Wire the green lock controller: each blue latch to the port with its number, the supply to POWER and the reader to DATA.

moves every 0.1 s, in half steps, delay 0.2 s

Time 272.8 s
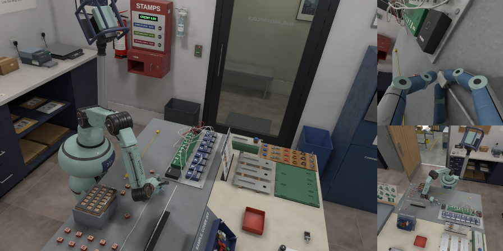C531 R483781544525550583486587452013t500488647i515506647m486506647e436681534

Rt500517489i472488479m529487478
R500500500t500514491m529489479
R500490500t500513492i472490481
R500480500
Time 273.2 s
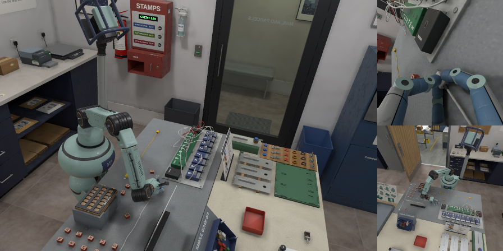C531 R483782544525550583486587452005t500494642i513502644m487502645e436682534

R500468500
R500462500
R500458500
R500462500
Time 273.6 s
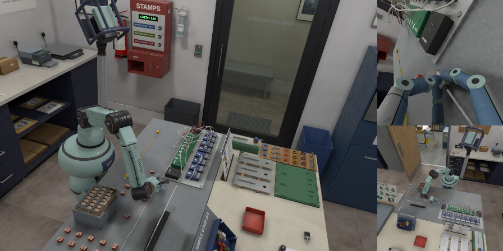C531 R483777544525550583486587452005t500494642i513502645m487502645e435677536

R500476500
Ri472490480m529490479
hold
hold
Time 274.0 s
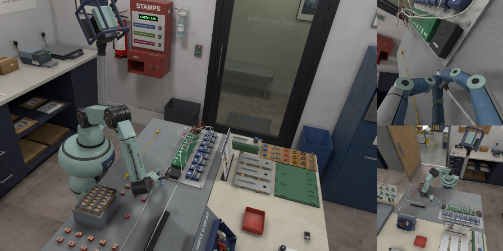C531 R483771544525550583486587452005t500494642i513502645m487502645e434673537

R504488499
R513474497
R525452495
R536436496498500501500
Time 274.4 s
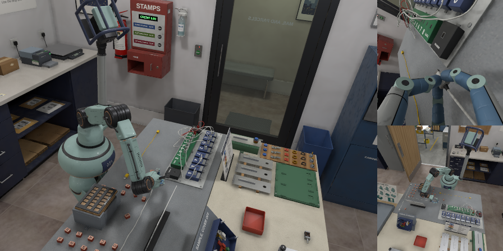C531 R484768544525550583486587452005t500495642i513502645m487502645e434672538

R547424500491500502500t500512493i471491480m530491479
R554420505481500505500
R557420512469500510500
R562424521459500513500
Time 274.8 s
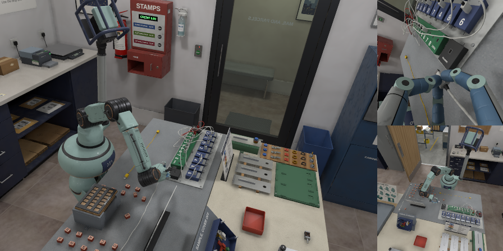C531 R494752544523556579484583446005t500495642i513503645m487503645e434663545

R562440540449500514500
R561460558443500516500
R559478574440500519500
R557490580437500518500
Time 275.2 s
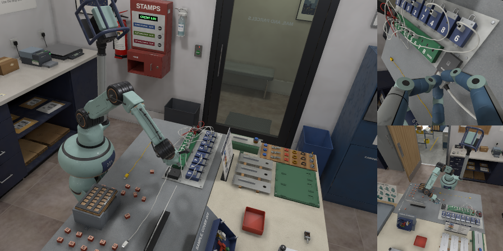C531 R506740551515583554476556421005t500495642i513503645m487503645e434650563

R555496582437500518500
R557496580439502517500
R558496582439502517500
R558498582440500516500
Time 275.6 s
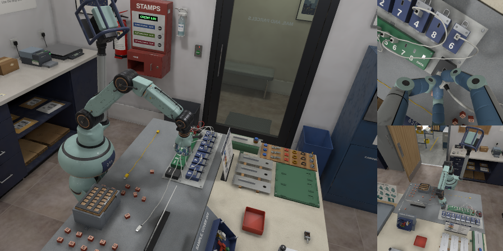C531 R518739567502599511471511405005t500495642i513503645m487503645e440646583

R558498582445500515500t500511493i470491479m531491478
R555498579450502515500
R549500571459502513500
R540500558471500509500
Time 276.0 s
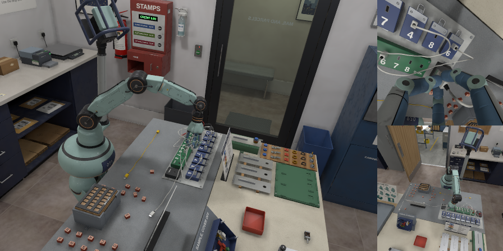C531 R531738584490595470472469409005t500495642i513503645m487503645e453658601

R525500536483500504500
R515500521490500503500
hold
R501502502
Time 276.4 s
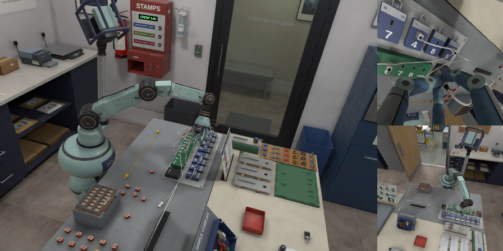C531 R537738593485588456474453415005t500495642i513503645m487503645e461672610

Rt500510494i469492479
hold
hold
Ri470492479
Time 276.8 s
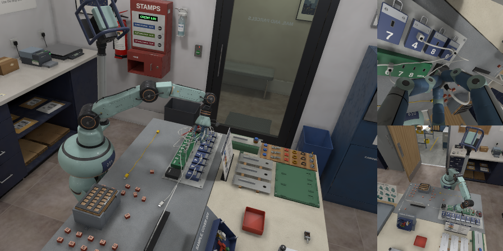C531 R537738593485588455474453416005t500495642i513503645m487503645e461672610

B500502500
B500508500
Rt500509494m532491478 B500517500
B500524501
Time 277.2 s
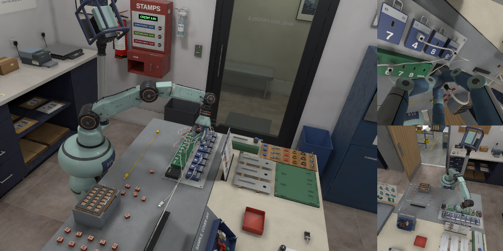C531 R537738594485588456474453415005t500495642i513503645m487503645e461672611

Rm532492478 B500529501
B500530501
Rt500509495i469492479 B500527500
B500522500
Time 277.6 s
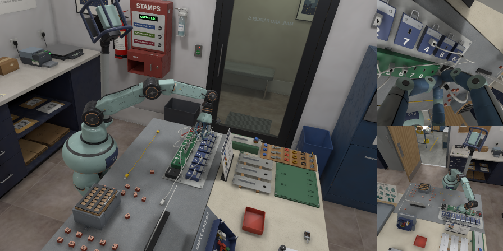C531 R541738606485588456474453415005t500495642i513503645m487503645e465672622

B500515500
B500507500
hold
hold
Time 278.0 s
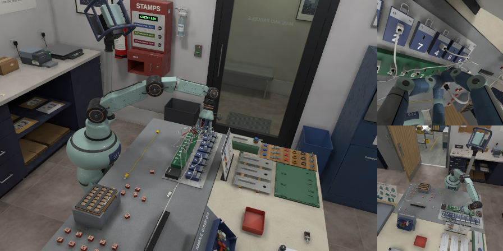C531 R543738613485588455475453416005t500495642i513503645m487503645e467672629

hold
Rt500508495
hold
hold
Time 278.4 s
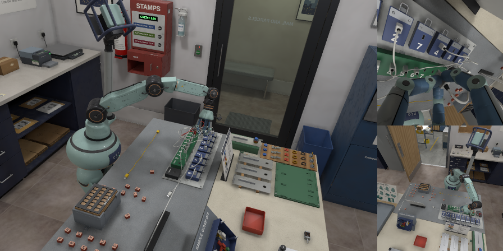C531 R543738612485588456474453415005t500495642i513503645m487503645e467672629

hold
R500486500
R502478499502500499500m532492477
R506500495506500498500
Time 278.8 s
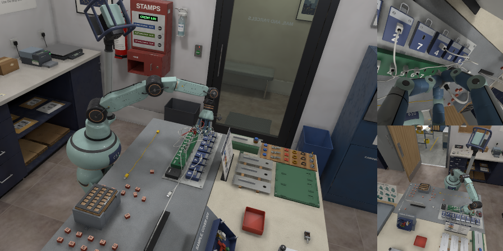C531 R543737612485588456474453415005t500495642i513503645m487503645e467672629

R514534489510500497500
R520562486515500496500
R520578486517500496500
R514584489516500494500
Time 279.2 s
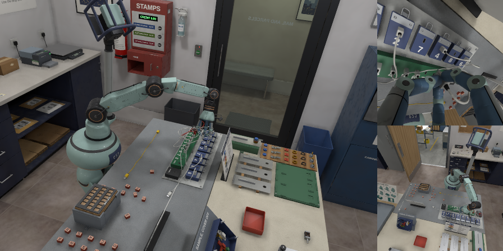C531 R545743611487592462473460412005t500495642i513503645m487503645e468674626

R508582494512500495500
R503572497507500496500
R500558500t500507496i469493479
R500540500
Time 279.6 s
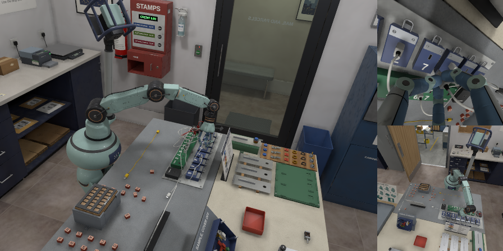C531 R547760609489595470472469409005t500495642i513503645m487503645e470679623

R500524500
R500512500
hold
hold
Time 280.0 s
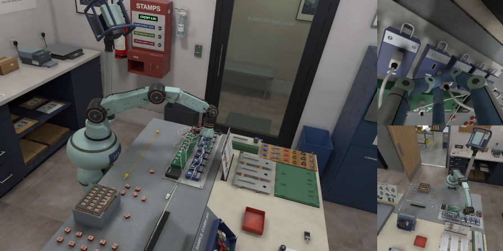C531 R547767609490595471472469409005t500495642i513503645m487503645e471681623

hold
hold
hold
hold
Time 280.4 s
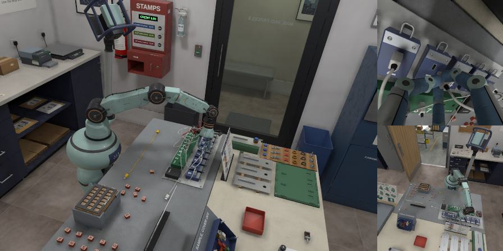C531 R547767609490595471472469409005t500495642i513503645m487503645e471681623

Rm533492477
hold
hold
R501504502503500500500t500506497
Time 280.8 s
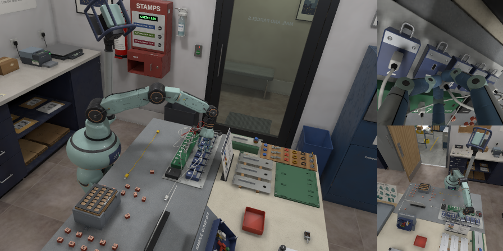C531 R547767609490595471472469409005t500495642i513503645m487503645e471681623

R501506502504500499500
R501508502503500497500
R501508502503500497500
R501508502
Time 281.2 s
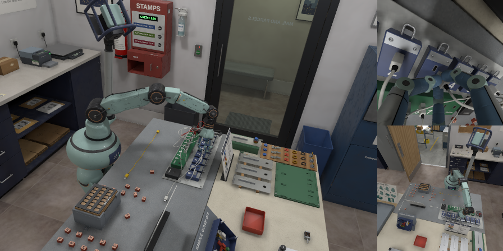C531 R548768609491596473472471408005t500494643i513503645m487503645e471681623

R501508502t500506496
R500508503
R500506503
R501504502t500506497m533493477
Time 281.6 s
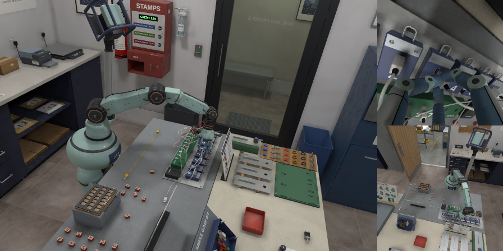C531 R548770610491596473472472408005t500495642i513503645m487503645e471682623

R501504502i468493478
R500504503498500501500
R501504504496500501500
R502504506496500501500
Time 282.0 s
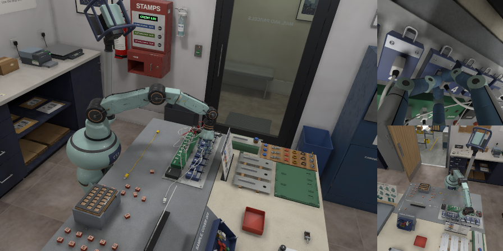C531 R548770610491596473472471408005t500495642i513503645m488504645e472682623

R502504506496500501500t500505497i468493478
R502506506496500501500m533492476
R501506504497500503500
R500508503t500514490i472487480m529487479
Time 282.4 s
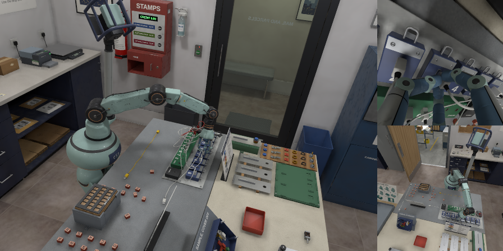C531 R548770611490595469472468410005t500495642i513504645m488504645e472684625

R500512500
R500512500t500514491
R500514500t500513492
hold
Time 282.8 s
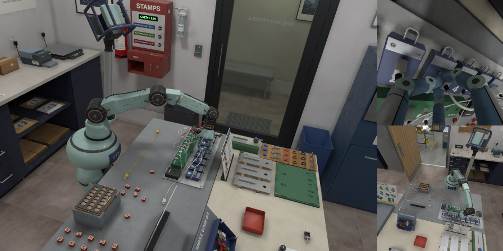C531 R548771611490594469472467410004t500496641i513503645m488503645e472685625

R501512502
hold
hold
hold
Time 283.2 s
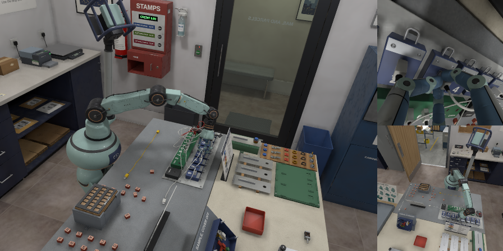C531 R548771611490594469472467410004t500497641i513503645m488504645e473685625

R500510500509500498500t500510493i473489482m527488481
R499508498515500496500t500509494i475490484m525489483
R499504498t500508495i476491485m524490485
R500500500t500508495i477491486
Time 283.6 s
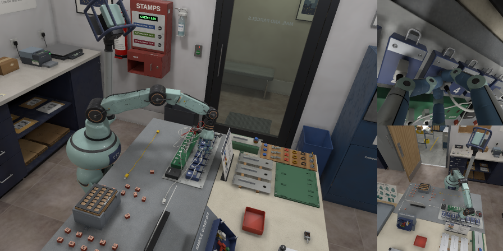C531 R548771611491596474471472408004t500497641i513503645m487503645e472683623

R501498502t500502498i483494491m517494490
Rt500491502i496501498m505501497
Rt500484504i505506501m495507501
Rt500483505i506508502m494508502
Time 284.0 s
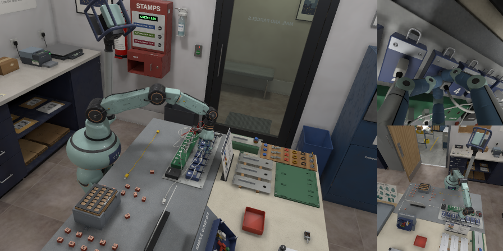C531 R548771611491596475472473408007t500494642i514503645m487503645e472682623

Rt500486504i505508502m494508502
Rt500491502m497504501
Rt500494501i501501500m499501500
R500498500503500497500m500499500
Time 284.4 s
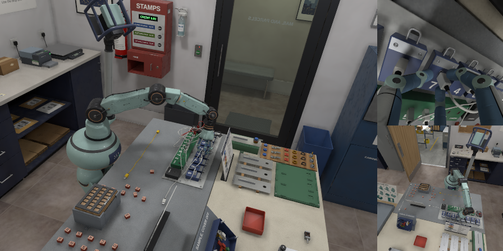C531 R548771611491596475471474408029t500477647i519511647m481512647e472682623

R499490498515500496500t500498501i499499500
R499478496526500491500t500500501
R498472491532500489500t500502500
R498474491531500490500t500504499
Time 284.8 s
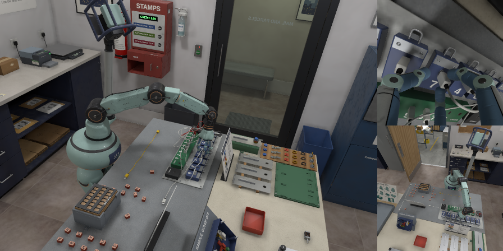C531 R548768611495599485471484406031t500473648i519511647m481511647e470677620

R501486494521500493500t500504499
Rt500503499
R500500500
Rt500506500i495497500m505497500
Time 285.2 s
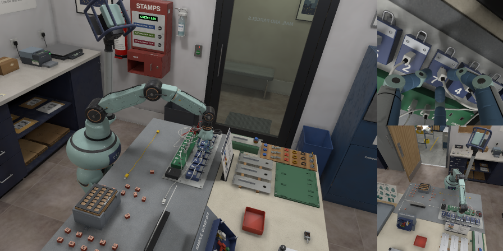C531 R548765610500600500470500405028t500478647i518511647m481511647e467672614

Rt500506500
Rt500506500i495497500m505497500
Rt500506499i495497499m505497499
Rt500506500i495497500m505497500
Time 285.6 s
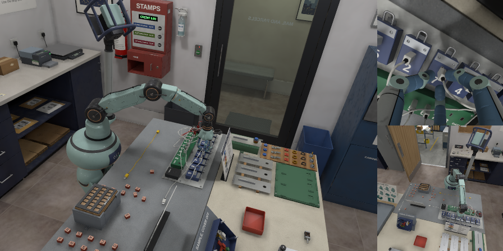C531 R548765610500600500470500405017t500484647i514508647m485508647e467672614

Rt500501499i498499499m502499499
Rt500505498i493496497m507496497
Rt500501499i499499499m501499499
Rt500507498i492495496m508495496
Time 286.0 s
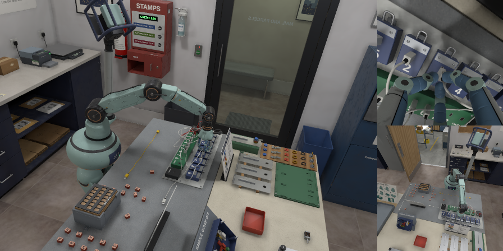C531 R548765610500600500470500405007t500488646i510505646m490506646e467672614

Rt500511495i486492491m515492491
Rt500515492i481489487m520489487
Rt500509495i486493491m514493491
Rt500507496i488494493m512494493
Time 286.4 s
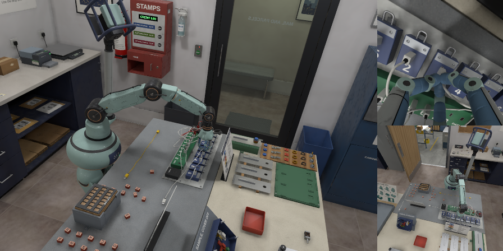C531 R548765610500600500470500405000t500494644i507503645m493503645e467672614

R500508500t500500501i497500499m503499499
R500514500t500506497i489495494m511495494
R500522500
R498528501t500497501i502503502m498502502
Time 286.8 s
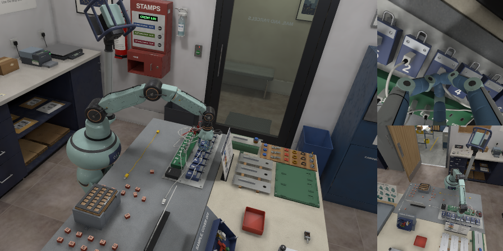C531 R548765610501600500470500405000t500492645i507503645m493503645e467672614

R498530501m498503503
R498532501t500498501i501504503
R502528499i501505503m499504503
R502530499m499505503
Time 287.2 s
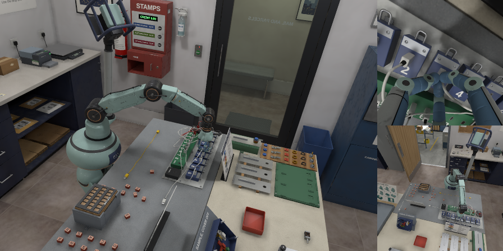C531 R548767611501600500470500405003t500490646i509502645m491502645e467673615

R502532499i501506503m499506503
hold
Ri501507504m499507504
hold
R500530500i502508504m499508504
R500516500
R499502498500500500500t500494500i508512504m493512504
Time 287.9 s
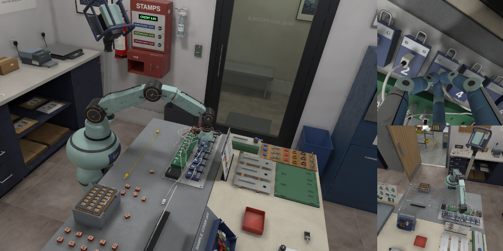C531 R548767611501600500470500405003t500490646i508503646m491503646e468673615

R499500498t500489500i514515503m487515503
Ri515514501m486515502
Ri508503499m491505500
Ri500496498m499496498
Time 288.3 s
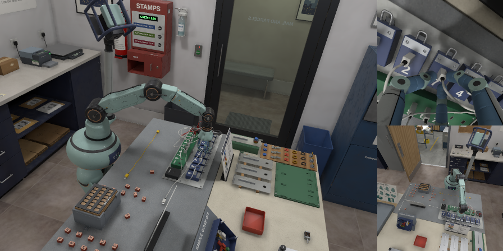C531 R548767611501600499470500405030t500481646i519516649m482516649e467672615

Ri497494498m503493498
R500498500
R500484500i498497499m502497499
R500464500
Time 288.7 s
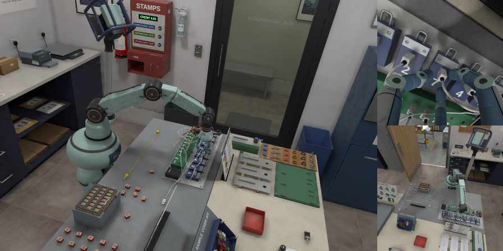C531 R548767611501600500470500405028t500479646i519512647m481512647e467672615

R500432500498494501500
R496410495494484505500
R486406480486466509500
R474424459482450515500
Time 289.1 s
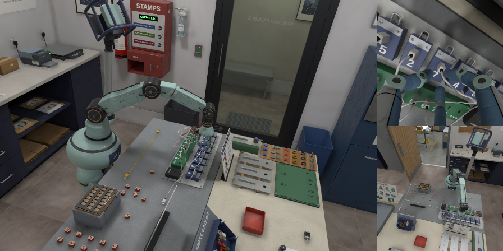C531 R548753610500600498475498403026t500479646i518511646m482511647e464667615

R463456443478444521500
R457488432479442522500
R455504431482442525500
R457504432483442527500
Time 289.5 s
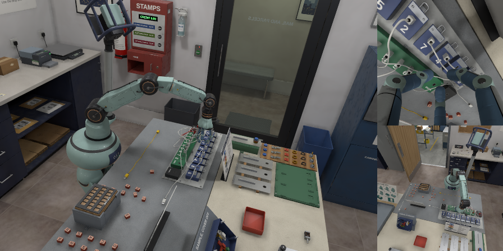C531 R540743598492598482516483403026t500479646i518510646m482511647e461662614

R462502438485444528500
R463502443486444530500
R463504443487444531500
R464502444488444533500
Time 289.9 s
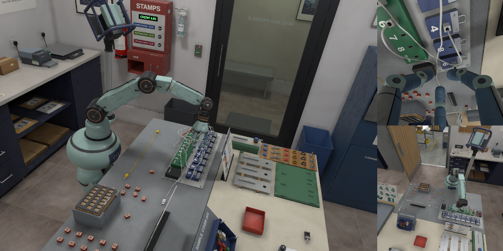C531 R531743584483592465559481421026t500479646i518510646m482511647e459660612

R465500446491446536500
R465502446492448538500
R465502446492448538500
R465502448494448539500
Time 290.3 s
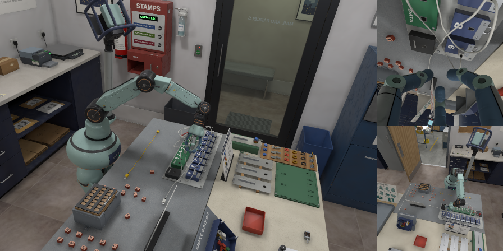C531 R523743571477584451588497453026t500479646i518510646m482511647e457658611

R465500448495450541500
R467502447496452542500
R467502447497452544500
R467502447497452544500
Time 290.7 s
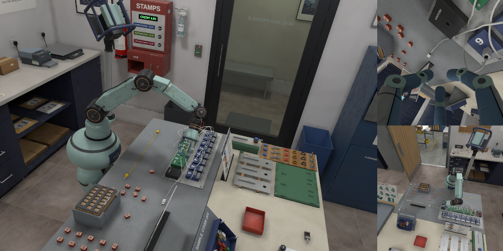C531 R515743559474575439596524489026t500479646i518510646m482511647e456656609

R465506446497454544500
R462510445499454545500
R461518444498456548500
R464528444498456548500
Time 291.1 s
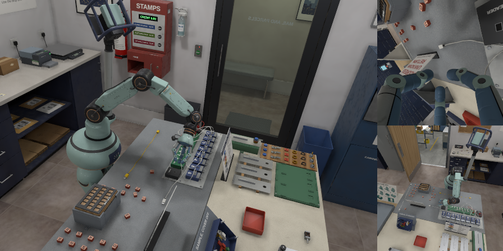C531 R508744547474565429581555521026t500479646i518510646m482511647e454654606

R467546447498456548500
R469558453498458548500
R473576458500460550500
R478584464501464546500
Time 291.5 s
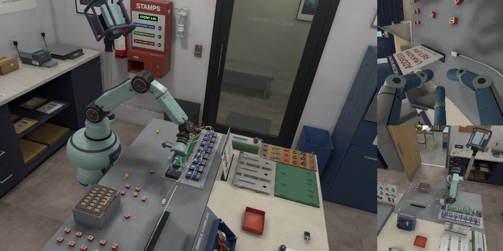C531 R500753535477556420545579542026t500479646i518510646m482511647e455657601

R486584470500472534500
R491574476499482521500
R494554484500492510500
R498534491
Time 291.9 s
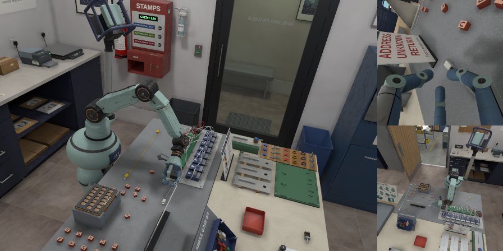C531 R497770528480550416513587548026t500479646i518510646m482511647e462668596

R500516497
hold
hold
R496502480
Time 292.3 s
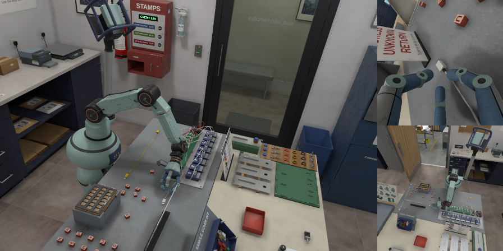C531 R496775527480550416512587549026t500479646i518510646m482511647e463671595

R492506460
R490510454
R491514458500502500500
R494518468
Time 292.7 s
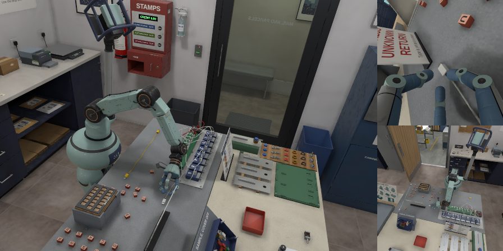C531 R495776521480550416512586549026t500479646i518510646m482511647e462673591

R496520480t500505500i495497500m505497500
R498518491t500502500i497498499m503498499
R500516497t500510496i488493494m513492494
R500512500t500505500i496498500m504497500
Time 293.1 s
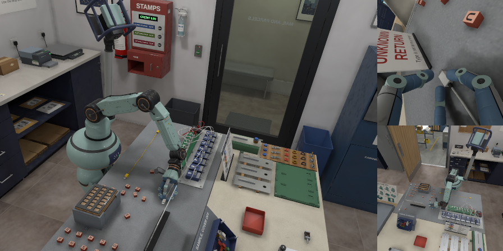C531 R494780516479550416512586549020t500482646i516509646m484509647e463676588

R500508500t500503501i502502501m499502501
Rt500500502
R499506498t500501499i495500498m506500498
Rt500511494i484494492m517493491
